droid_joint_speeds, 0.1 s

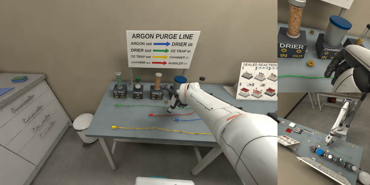R joints 6 -18 131 -17 32 28, 537 -30 928, 13 21 -97, 86 -51 1, 24, tips 24 35 154, 24 98 156, 9 62 105, -14 57 94, -31 55 85. Torso joints 362. Base. Camera 26 161 1442, 79 4 -62, 6 -100 0

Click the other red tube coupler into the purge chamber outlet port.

[-0.24, -0.17, 0.14, 0.62, 0.02, -0.92, 0.82, 0.000, 0.000, 0.000, 0.000, 0.000, 0.000, 0.000, 0.000, 0.000, 0.000, 0.000, 0.000, 0.000, 0.000, 0.000, 0.000, 0.000, 0.000, 0.00]
